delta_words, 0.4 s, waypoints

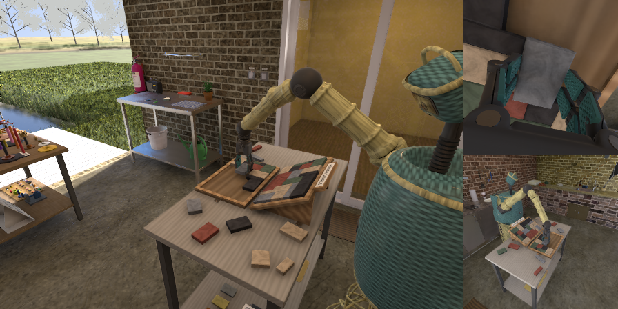R 61 689 1283, 0 100 0, -85 0 53, 65. Base. Camera 756, -1 43 90, 100 1 0

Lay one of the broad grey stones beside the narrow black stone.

R right 7 down 13 away 1 close 10 B500500500
